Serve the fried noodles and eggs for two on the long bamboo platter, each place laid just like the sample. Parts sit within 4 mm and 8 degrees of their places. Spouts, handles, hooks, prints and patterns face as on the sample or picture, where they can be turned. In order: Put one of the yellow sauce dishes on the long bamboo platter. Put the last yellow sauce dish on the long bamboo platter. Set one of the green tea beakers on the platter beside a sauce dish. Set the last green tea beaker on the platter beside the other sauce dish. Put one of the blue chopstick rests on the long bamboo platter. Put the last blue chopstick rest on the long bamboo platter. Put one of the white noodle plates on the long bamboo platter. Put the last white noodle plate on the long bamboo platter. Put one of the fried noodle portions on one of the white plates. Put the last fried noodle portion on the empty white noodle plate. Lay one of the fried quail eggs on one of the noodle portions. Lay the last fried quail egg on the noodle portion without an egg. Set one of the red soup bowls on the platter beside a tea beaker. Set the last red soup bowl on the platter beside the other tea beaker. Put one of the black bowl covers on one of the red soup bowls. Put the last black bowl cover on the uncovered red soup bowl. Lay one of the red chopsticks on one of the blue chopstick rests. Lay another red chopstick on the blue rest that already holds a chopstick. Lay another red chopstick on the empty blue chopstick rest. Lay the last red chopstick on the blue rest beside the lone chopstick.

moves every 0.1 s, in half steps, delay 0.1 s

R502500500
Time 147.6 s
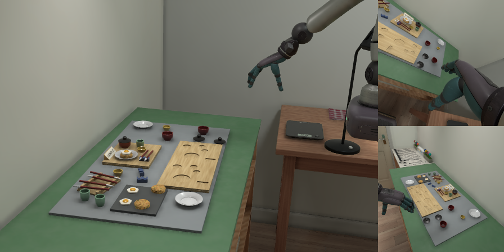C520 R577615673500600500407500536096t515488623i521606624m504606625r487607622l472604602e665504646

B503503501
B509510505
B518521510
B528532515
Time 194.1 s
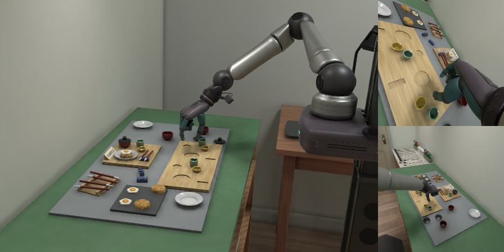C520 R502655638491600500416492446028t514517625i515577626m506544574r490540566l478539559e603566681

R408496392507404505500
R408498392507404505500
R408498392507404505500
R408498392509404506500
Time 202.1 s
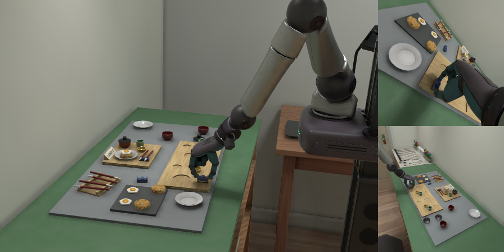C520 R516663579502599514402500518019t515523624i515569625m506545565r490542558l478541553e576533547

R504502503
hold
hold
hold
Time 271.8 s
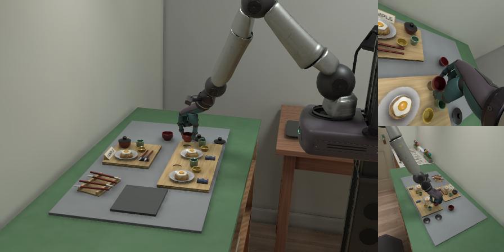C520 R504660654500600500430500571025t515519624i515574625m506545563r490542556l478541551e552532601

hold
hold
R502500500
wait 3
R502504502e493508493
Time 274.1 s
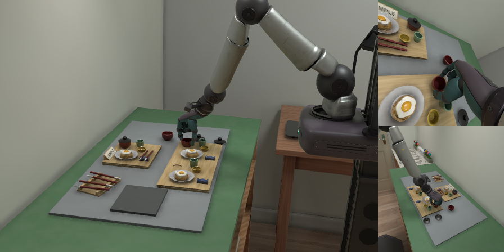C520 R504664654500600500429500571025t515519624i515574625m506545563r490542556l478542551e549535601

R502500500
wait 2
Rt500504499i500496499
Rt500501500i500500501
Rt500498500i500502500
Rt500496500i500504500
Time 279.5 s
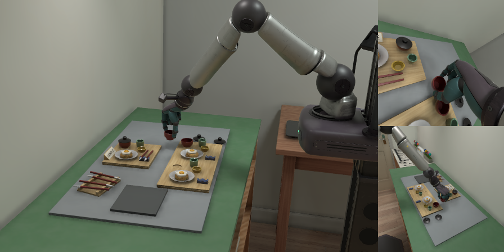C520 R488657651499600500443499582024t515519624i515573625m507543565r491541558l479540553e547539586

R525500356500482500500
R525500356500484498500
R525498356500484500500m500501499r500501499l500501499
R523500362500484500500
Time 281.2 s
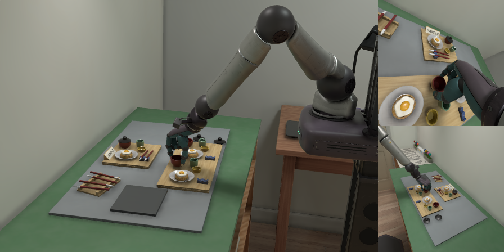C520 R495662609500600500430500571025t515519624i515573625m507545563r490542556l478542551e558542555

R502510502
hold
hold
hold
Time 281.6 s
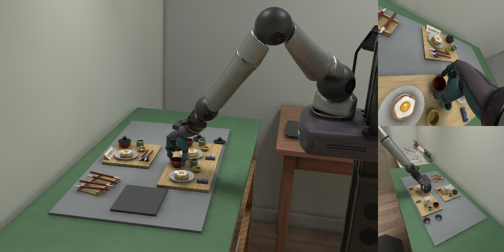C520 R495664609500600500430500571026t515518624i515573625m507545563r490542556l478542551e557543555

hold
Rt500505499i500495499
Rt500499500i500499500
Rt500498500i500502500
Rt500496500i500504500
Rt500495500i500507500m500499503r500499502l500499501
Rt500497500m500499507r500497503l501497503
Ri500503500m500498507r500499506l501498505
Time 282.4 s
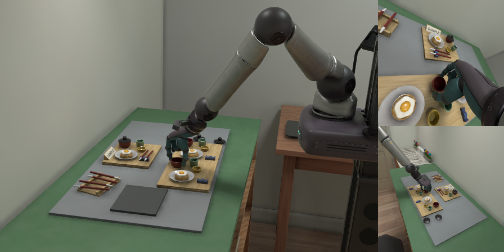C520 R495664609500600500430500571034t515513624i515580625m507544566r490541558l478540552e557543555

Rm500500506r500499504l500499503
R502494500m500500504r500500503l500500502
R502486500m500500503r500500502l500500502
R502476500r500500502
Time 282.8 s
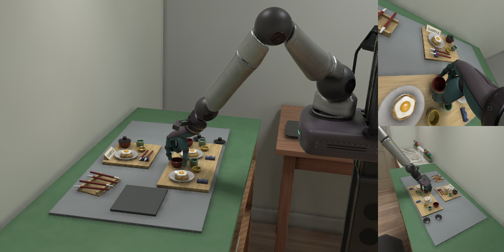C520 R495664609500600500430500571034t515513624i515580625m507543573r490540562l478539556e558542555

R504470503r500500502l501500502
R504472503r500500502
R502480502r500500502l500500502
hold
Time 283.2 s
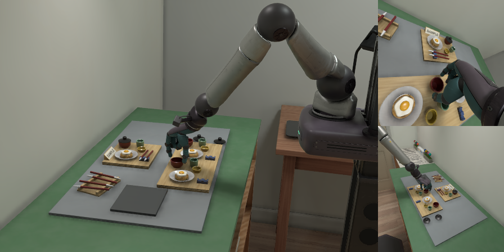C520 R495660609500600500430500571034t515513624i515580625m507543574r490540565l479539558e560539556

Rm500500501l500500501
hold
hold
R504482509t500512500i500488500
R510468522500498500500
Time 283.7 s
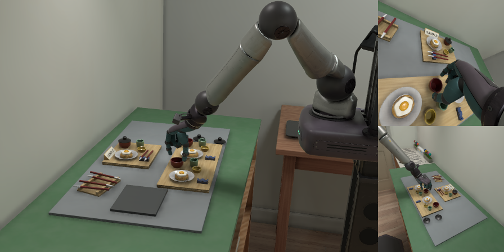C520 R495659609500600500430500571033t515513624i515580625m507543574r490540566l479539559e560539556

R520464557500496500500t500511500i500488500
R530472589500494500500t500503500
R539484619500494500500t500503500i500497500
R542492636500492500500t500501499i500497499
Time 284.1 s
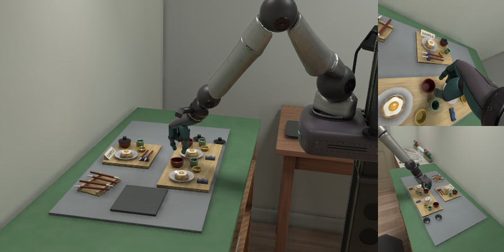C520 R497654617500600500428500569015t515525625i515566626m507543574r490540566l479539559e559532567

R545496643500492500500t500506498i501493498m500500498r500500499l500500499
R546498645500492500500t500502500i500498500m500501500r500500501l501500500e488472650
R546498645500492502500t501505499i501496499m500500499r500500499l500500499
R548498645500492502500t501506499i501495499m500500497r500500497l501500497
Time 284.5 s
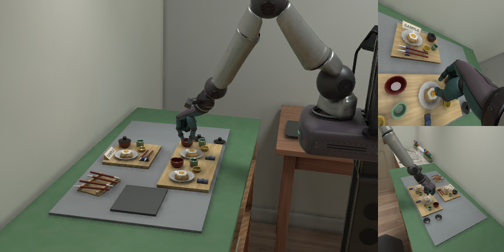C520 R504654639501600500425500566009t515529624i515562625m507544574r490540566l479539559e557527590

R548498645500490502500t500499501i500504501m500500501r500500501l500500501
R547498643500492500500r500500502
R544506638500492500500l500500502
R542516626500494500500t500498500
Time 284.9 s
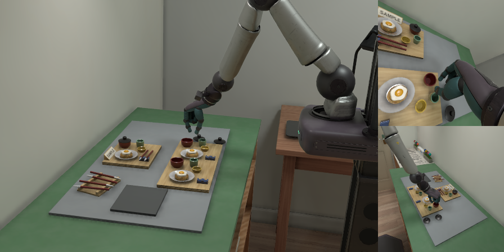C520 R511654662500600500422500563010t515529624i516565626m507543574r490540566l479539560e561525615

R533530596500494500500
R523538561
R513532531
hold
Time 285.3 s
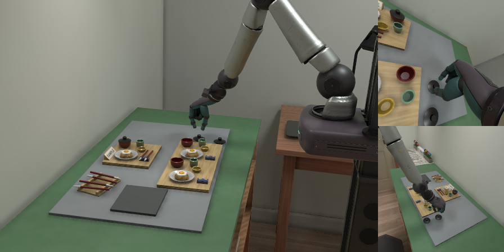C520 R515659676501600500420501560011t515528624i516566626m507544575r490540566l479539560e563529630

hold
R502500500
hold
hold
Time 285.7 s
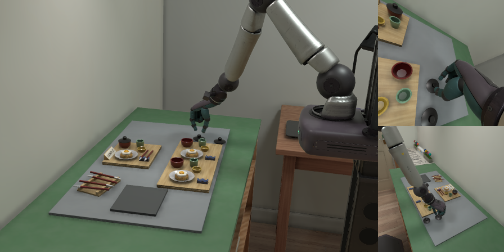C520 R516660677500600500420500560012t515528624i516566626m507544575r490540566l479539560e562530630

hold
R502512498e481512492
R502524498500500502500e471522493
R503532496e467528494
R500530498e474526497
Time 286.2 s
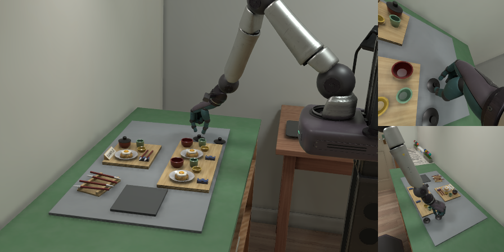C520 R516663677500600500420500560012t515528624i516566626m507544575r490540566l479539560e559533629

R502520500e484518499
Re490510498
R502502498
hold
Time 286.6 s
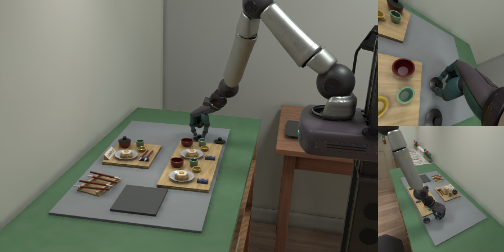C520 R516666677500600500420500560012t515528624i516566626m507544575r490540566l479539560e557535629

hold
hold
Rt500505500i500494500
hold
Ri500494500
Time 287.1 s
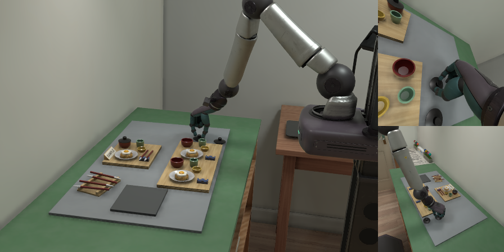C520 R516666677500600500420500560008t515530624i516563626m507544575r490540566l479539560e557535629

Rt500504500i501494500
Rt500504500
Rt500503499i501495498m500500499r500500499
Rt501507497i501492496m500500497r500500497l500500498
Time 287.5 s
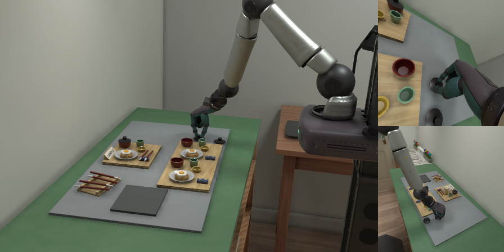C520 R516666677500600500420500560003t515533625i516559627m507544575r490540566l479539560e557535629

Rt501508497i501491496l501500497
R502496500t501509497m500500497r500500497
R500484498i501492498m500500497r500500497l501501497
R499466496t501509498m500500497r500500497
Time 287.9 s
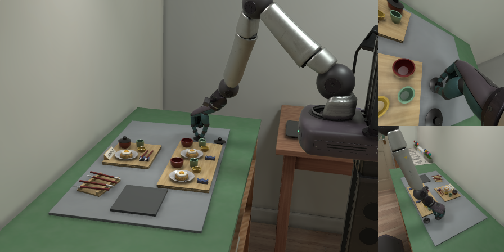C520 R516665677500600500420500560003t515533624i516558625m507544571r490540563l479539557e557534629

R491448480500496500500m500500497r500500497l500500498
R481436460500492500500m500500497r500500497l500500498
R465440435500488500500
R455452414500484500500m500500497r500501498l500501498
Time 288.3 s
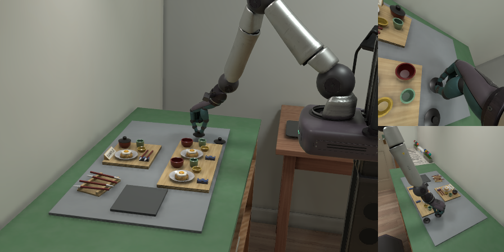C520 R514658674500600500419500558003t515533624i516558626m507544567r491540559l479540554e562528626

R450470405500484500500
R454484408500484500500m500500497r499501498l500501498
R463498426500486500500
R473508446
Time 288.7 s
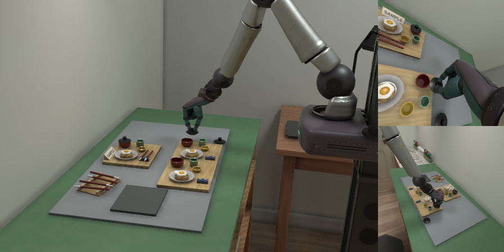C520 R506653660500600500414500551003t515533624i516558626m507544564r490541557l479541552e562525617

R485510469500494500500m500501499r500502499l500501500
hold
hold
hold
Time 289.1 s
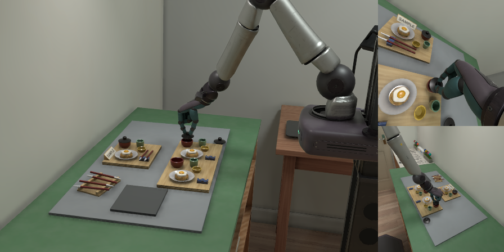C520 R503655654500600500412500548003t515533624i516558626m507545563r490543556l478542551e560526614

hold
R502504500
R502510500
R500516502
R500518502
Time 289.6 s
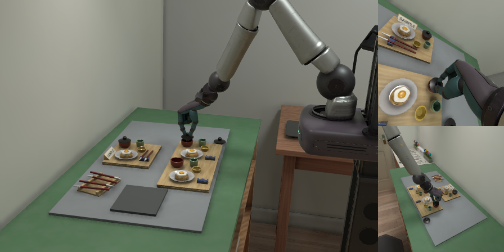C520 R503656654500600500412500548003t515533624i516558626m507545563r490543556l478542551e559527614

R502516502
R502512500
hold
hold
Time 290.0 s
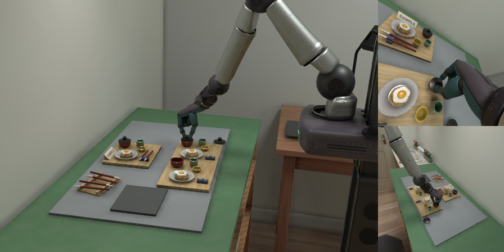C520 R503658655500600500412500548003t515533624i516558626m507545563r490543556l478542551e557529614

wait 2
Rt501504499i501496499
Rt499500500i500499500
Rt500498500i500502500
Rt500496500i499504500
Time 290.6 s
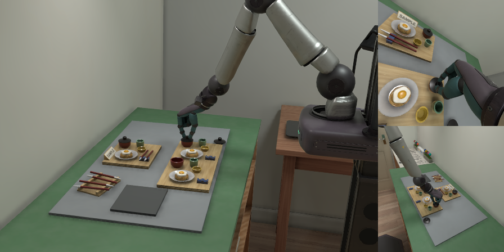C520 R503658654500600500412500548005t515532624i516559626m507545563r490543556l478542551e557529614

Rt500494500i499507500m500500502r500499502l500499501
Rt500496500m500497504r500497503l500500503
Rt500499500m499500505r500498506l500499504
Rt500501500m499498505r500499504
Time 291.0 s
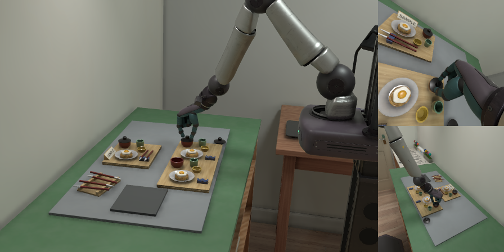C520 R503658654500600500412500548012t515527624i515565626m507543566r490540558l478541553e557529614

R508492503500502500500i500500499m499500507l501498504
R517478507500504500500r500500502
R539472517500510500500r500500502l501499503
R569474533500516500500m500501502r500500502
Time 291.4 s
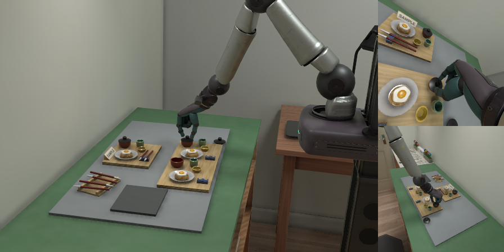C520 R504657655500600500413500549012t515528624i515566625m506543573r490540563l479539558e559527614

R599486547500524500500r500500502
R619492559500528500500r500500502l500500501
R627502562500530500500r500500502
R625508560500530500500
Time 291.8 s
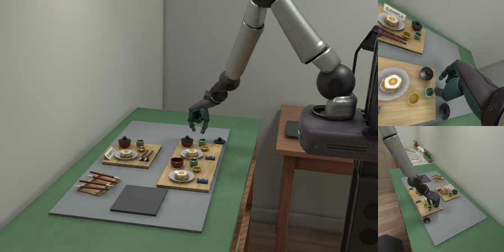C520 R519654662500600500420500560012t515528624i515566625m506544574r490540565l479539559e563524616

R605520550500526500500
R575534534500518500500
R545534521500512500500
R523524510
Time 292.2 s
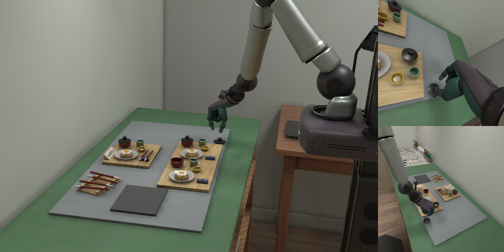C520 R534658670500600500428500570012t515528624i515566625m506544574r490540566l479539560e562526620

hold
hold
hold
hold
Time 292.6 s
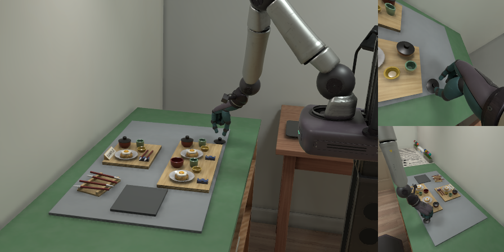C520 R536660670500600500430500571012t515528624i515566625m506544574r490540566l479539560e561527620

R500500500
hold
R500508500
R500520498
R500530498e468530498
R500532498e466532498
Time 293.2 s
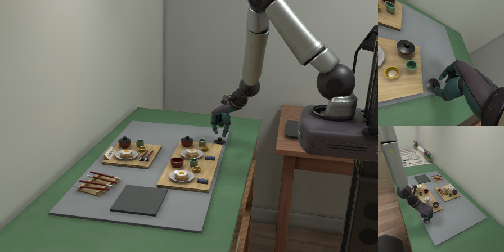C520 R536663670500600500430500571012t515528624i515566625m506544574r490540566l479539560e558529621

R502524500e472526497
R502514500e484516499
Re494508501
hold
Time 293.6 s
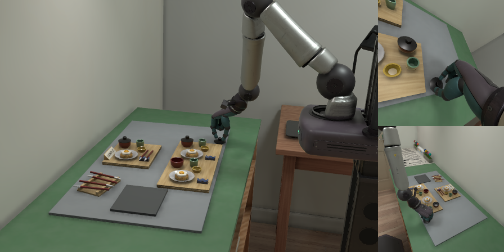C520 R536666670500600500430500571012t515528624i515566625m506544574r490540566l479539560e555533620

hold
Rt500505500i500496500
hold
Rt500505500i500496500
Rt500504500i501496500
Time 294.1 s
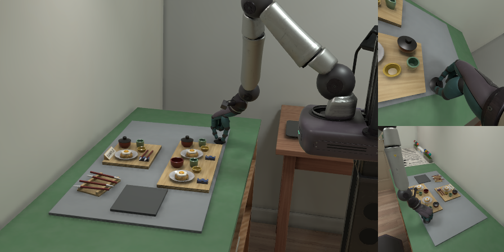C520 R536666670500600500430500571006t515532624i515563625m506544574r490540566l479539560e555533620

Rt500504500i501496500
Rt500504500i500496500
Rt500503499i500497499
Rt501507497i501493497m500500497r500500497l500500498
R502496498t501508497i501492497l501500497
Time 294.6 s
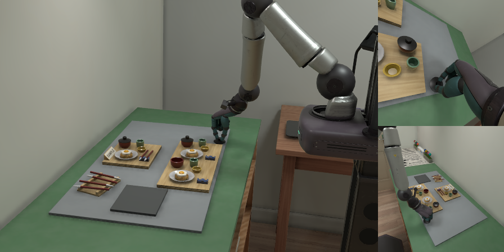C520 R536666670500600500430500571003t515534625i516561625m506544574r490540566l479539560e555533620

R500480498t501509497i501492498m500500497r500500497
R497460493500498500500m500500497r500500497l501501497
R486438477500494500500m500500497r500500497
R473426456500490500500m500500497r500500497l500500498
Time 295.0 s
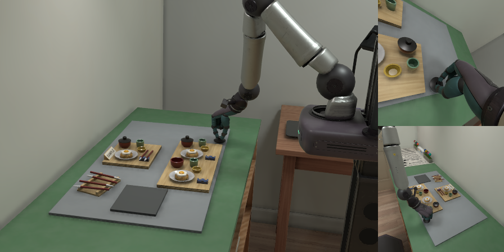C520 R535663670500600500429500571002t515535624i516560625m506544570r490540562l479540556e559529619

R454430428500486500500m500500497r500500497l500500498
R440446406500482500500
R429466389500480500500m500500497r500501498l500501498
R424482382500478500500
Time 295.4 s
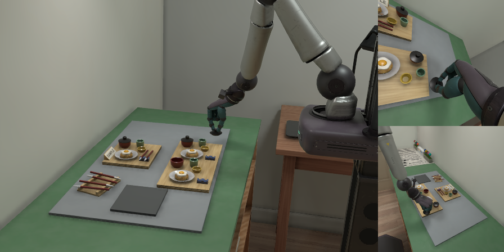C520 R528653659500600500424500565002t515535624i516560625m506544567r490540559l479540553e565521608

R423492380500476500500m500500497r499501498l500501498
R423496380500476500500
R422498382500476500500
R422500382500476500500t500508498m500501499r500502499
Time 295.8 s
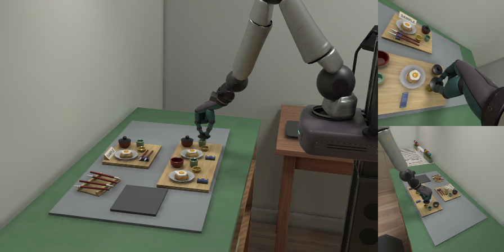C520 R516651640500600500417500555002t515535624i516560625m506544564r490541556l478541551e564521595

R422500382500476500500
R424500382500476502500
R427500387500478502500
R434504396498480502500
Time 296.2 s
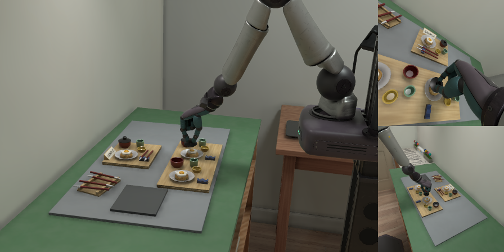C520 R503651622500600501410500544002t515535624i516560625m506545563r490543556l478541551e563523585

R450514420498484500500
R467524447
R483522472500494500500
hold
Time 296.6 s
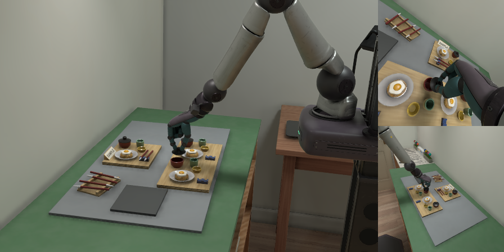C520 R495654609500600500407500536002t515535624i516560625m506545563r490543556l478541551e560526580

hold
hold
hold
R504506501
R504510501
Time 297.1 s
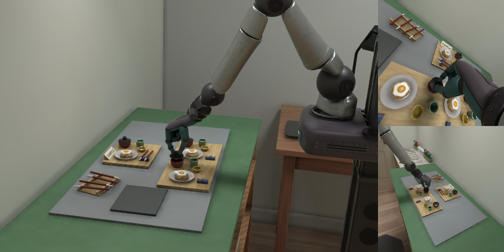C520 R494655608500600500407500535002t515535624i516560625m506545563r490543556l478541551e560527579

R506516501
R504516501
R504514501
R502510500
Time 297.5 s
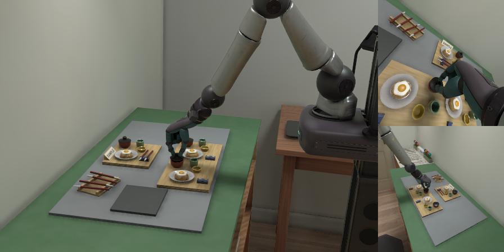C520 R495657608500600500407500536002t515535624i516560625m506545563r490543556l478541551e558529578

R502506502
hold
hold
hold
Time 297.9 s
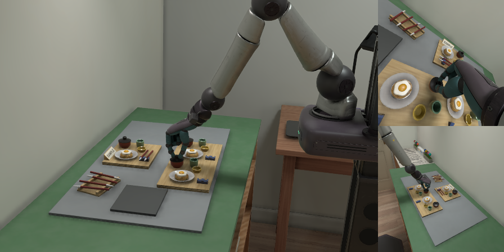C520 R495659608500600500407500536002t515535624i516560625m506545563r490543556l478541551e557530578

Rt501506498i501494498
Rt500502499i500498499
Rt500499500i500501500
Rt500497500i500503500
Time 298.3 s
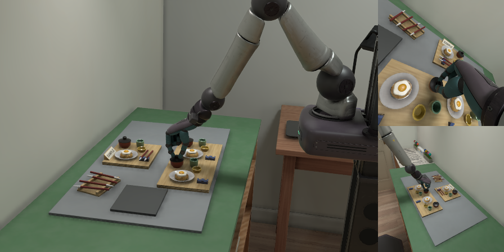C520 R495659608500600500407500536003t515534624i515561625m506545563r490543556l478541551e557530578

Rt500496500i500504500
hold
Ri499501500m500498503r500500503l500500502
Rt500499500m500499504r500499504l500499503
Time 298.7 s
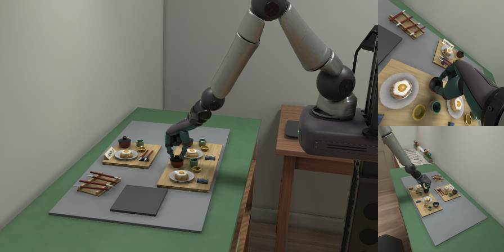C520 R495659608500600500407500536009t515531624i515565625m506545563r490543556l478541551e557530578

Rt500499500m500499507r500498507l501498506
R504492501
R504486501m500500503r500500503l500500503
R504480501m500500502r500500502l500500502
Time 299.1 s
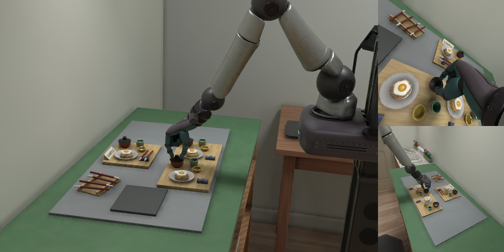C520 R495658608500600500407500536009t515530624i515565625m506543570r490541563l479539557e558529578

R502478500m500500502r500500502l500500502
R502482502m500500502
Rm500500502r500500502
Rm500500502
